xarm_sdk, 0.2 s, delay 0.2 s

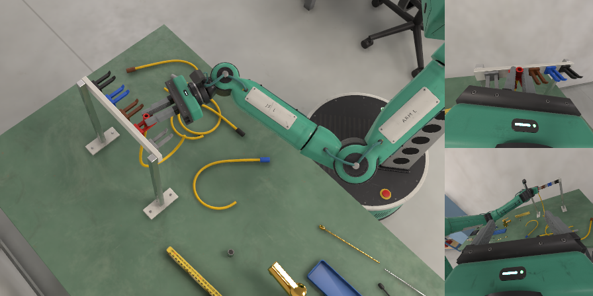R 452 -48 1263, 38 92 -10, 87 -40 -28, 110. L 805 446 1127, 83 54 -17, 54 -84 -7, 15. Camera 613 1004 2167, 0 -43 -90, -99 -12 5
right.set_servo_cartesian([451.5, -47.8, 1263.2, -110.0, -72.6, -3.5])
right.set_gripper_position(850)
left.set_servo_cartesian([805.2, 445.8, 1126.9, -158.0, -79.5, 10.7])
left.set_gripper_position(112)

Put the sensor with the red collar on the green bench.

right.set_servo_cartesian([452.0, -47.7, 1263.1, -109.9, -72.6, -3.6])
left.set_servo_cartesian([798.2, 436.6, 1134.9, -160.2, -79.9, 12.9])
left.set_gripper_position(3)
